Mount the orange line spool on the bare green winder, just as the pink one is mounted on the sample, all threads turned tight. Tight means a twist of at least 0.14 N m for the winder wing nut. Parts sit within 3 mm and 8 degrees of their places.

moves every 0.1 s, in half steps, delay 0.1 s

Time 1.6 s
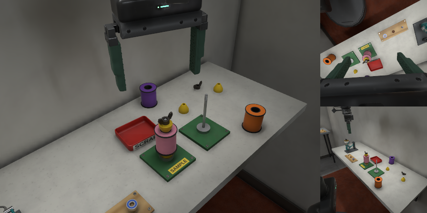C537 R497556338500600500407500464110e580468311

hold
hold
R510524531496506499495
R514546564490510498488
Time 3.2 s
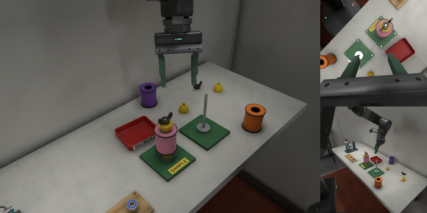C537 R508596395502595468400500496066e555487350

R519560584487512501500
R519562581487514501495
R517572573487514501500
R515580562486514502500
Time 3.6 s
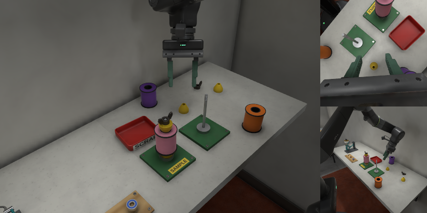C537 R512610414498591458400500506055e551502369

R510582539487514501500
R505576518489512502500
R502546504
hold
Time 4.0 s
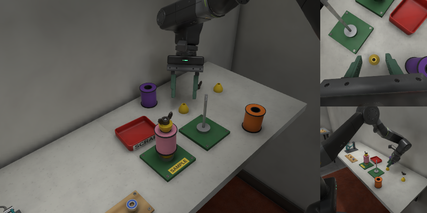C537 R514627422493586450401500515055e549518383

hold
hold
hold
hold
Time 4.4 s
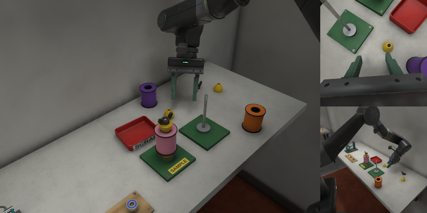C537 R514627422492586450401500515055e549519384

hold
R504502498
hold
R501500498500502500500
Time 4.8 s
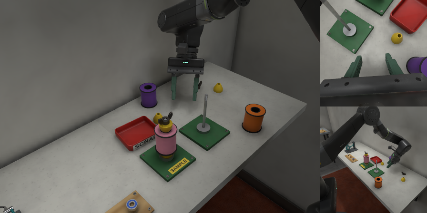C537 R514627422492587450401500515055e549519384

hold
hold
R485504490500516500500
R468508480500532500500
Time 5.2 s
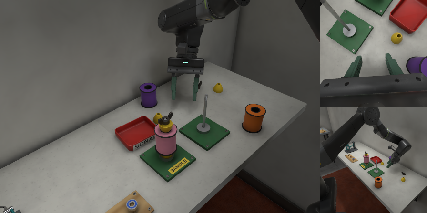C537 R513627421491587451402500518055e549519384

R463510476500536500500
R463510476502536501500
R463510476502538501500
R464510478500538500500
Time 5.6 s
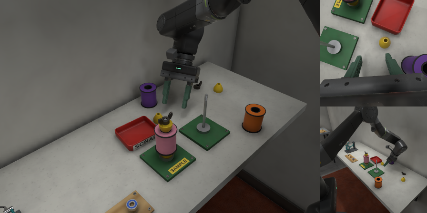C537 R505629416478587455410500544055e548516381

R463508479500536500500
R463510479500536500500
R468514480500538503500
R473518483500536503500
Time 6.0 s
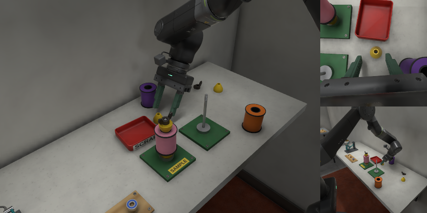C537 R496632412467587463426500568055e547513377

R482522490500534500500
R492526494500530500500
R498520496500520500500
R501510498500510500500
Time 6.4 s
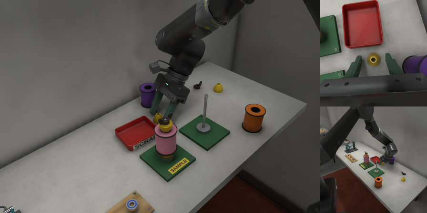C537 R492637410458587472445500583055e545513375

hold
hold
R501500498502500501471
hold
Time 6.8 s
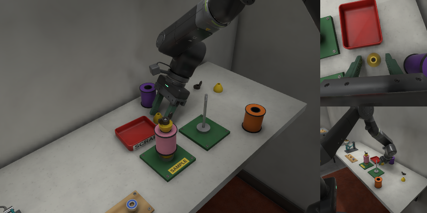C537 R492637410458587473447500585055e545513375

hold
hold
hold
hold
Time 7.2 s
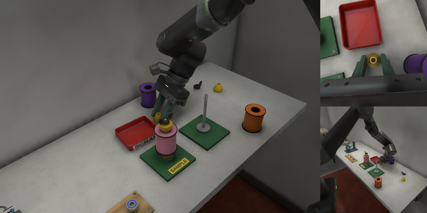C537 R492637410457587474447500585032e545513375

hold
R503500500500500500491
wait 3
R503466500500498500500
R507430497
R515414493500498500500
R524412487
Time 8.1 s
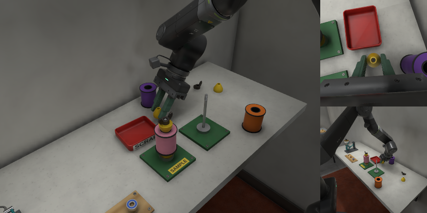C537 R493629410458587474447500585032e548507373

R535414485500496500500
R547420482
R556428476498496499500
R564434472
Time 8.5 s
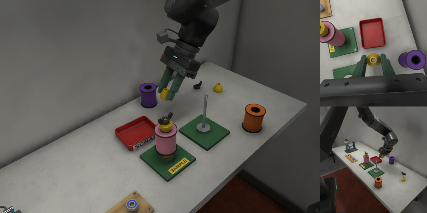C537 R500611407458587473445499584032e557494365

R570440471500498500500
R572444470500496500500
R573456468
R571476469500496500500
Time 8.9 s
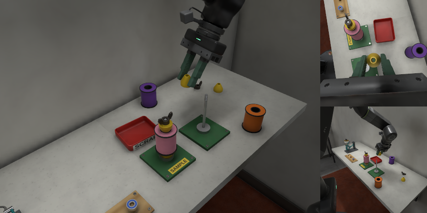C537 R515596401459587472443499582032e569482355

R550514477
R525546488498498499500
R508540496498498499500
hold
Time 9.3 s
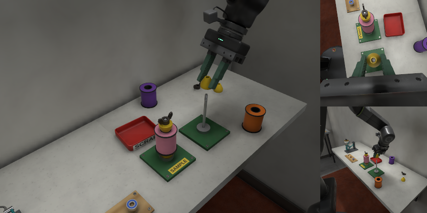C537 R526598396459587471442500581032e574480354

hold
hold
R501512498
R500526500
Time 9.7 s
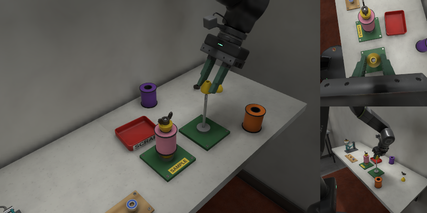C537 R526600396460587471441500581032e573480355

R502534501
R503542500
R501566498
R501590498
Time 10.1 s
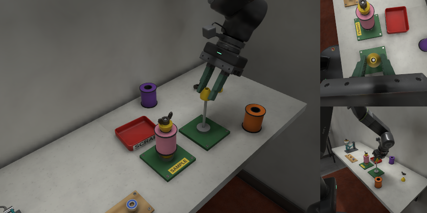C537 R526607396460587470441500581032e571483359

R501596498
R501588498
R503564500
R503538500
